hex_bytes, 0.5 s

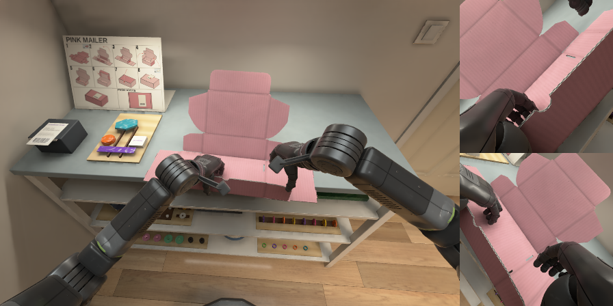R 140 447 343, 0 100 0, -28 0 96, 67, tips 15 6 124, 21 88 125, 4 88 125, -13 88 122, -27 87 110. L -50 538 389, 5 99 12, -39 13 -91, 65, tips 15 -6 124, 21 -86 125, 4 -85 124, -12 -81 122, -28 -83 109. Base. Head 2 45. Camera 1409, 0 72 69, 100 0 0

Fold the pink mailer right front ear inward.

74C9E4AEF7F77FCAC44C18008008008008008008008008008008008008008008008097F67FB8088037FF577800800800800800800800800800800800800800800800800800800800800
